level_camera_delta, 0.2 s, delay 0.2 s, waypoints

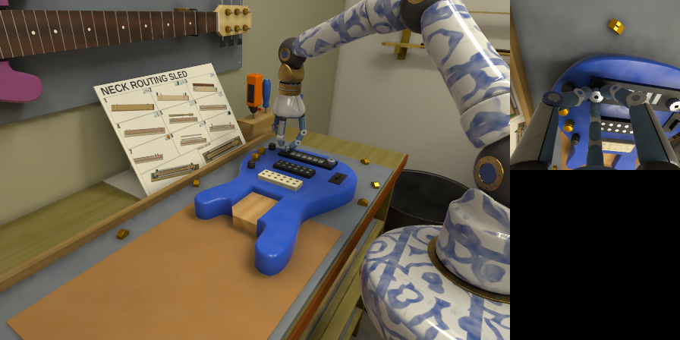R 98 374 898, 0 100 1, 58 1 -81, 16, tips 0 -14 145, 15 9 146, -14 9 146. Base. Camera 459, 1 45 89, 100 -3 0

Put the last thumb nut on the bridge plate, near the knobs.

R500500501500578501485t500505497i489494494m509496496 B500501500
